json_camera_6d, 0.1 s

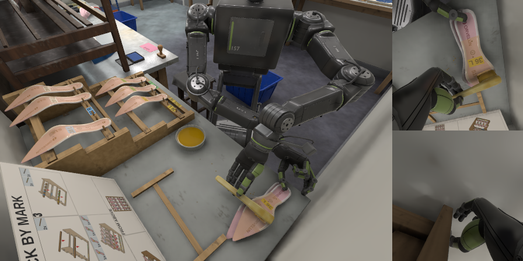R 306 180 598, -25 85 -47, 96 15 -24, 40, tips 14 19 124, 23 74 126, 6 75 125, -10 40 66, -22 39 60. L 121 171 530, -54 80 -25, -11 -37 -92, 3, tips 14 -41 122, 21 -57 126, 4 -62 126, -14 -62 122, -28 -65 110. Base. Camera 1387, -1 -67 -75
{"right": {"position": [0.306, 0.180, 0.598], "rotation": [0.130, 0.511, 0.850, 0.960, 0.147, -0.236], "gripper": 0.040, "thumb": [0.014, 0.019, 0.124], "index": [0.023, 0.074, 0.126], "middle": [0.006, 0.075, 0.125], "ring": [-0.010, 0.040, 0.066], "little": [-0.022, 0.039, 0.060]}, "left": {"position": [0.121, 0.171, 0.530], "rotation": [0.832, 0.474, -0.288, -0.111, -0.367, -0.924], "gripper": 0.003, "thumb": [0.014, -0.041, 0.122], "index": [0.021, -0.057, 0.126], "middle": [0.004, -0.062, 0.126], "ring": [-0.014, -0.062, 0.122], "little": [-0.028, -0.065, 0.110]}, "base": [0.000, 0.000, 0.000]}

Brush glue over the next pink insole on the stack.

{"right": {"position": [0.305, 0.184, 0.602], "rotation": [0.141, 0.503, 0.853, 0.959, 0.143, -0.243], "gripper": 0.041, "thumb": [0.026, 0.019, 0.125], "index": [0.023, 0.074, 0.126], "middle": [0.006, 0.075, 0.125], "ring": [-0.010, 0.040, 0.066], "little": [-0.021, 0.039, 0.060]}, "left": {"position": [0.116, 0.167, 0.535], "rotation": [0.833, 0.470, -0.292, -0.114, -0.370, -0.922], "gripper": 0.000, "thumb": [0.019, -0.060, 0.114], "index": [0.020, -0.044, 0.120], "middle": [0.004, -0.062, 0.125], "ring": [-0.013, -0.057, 0.120], "little": [-0.028, -0.065, 0.109]}, "base": [0.000, 0.000, 0.000]}
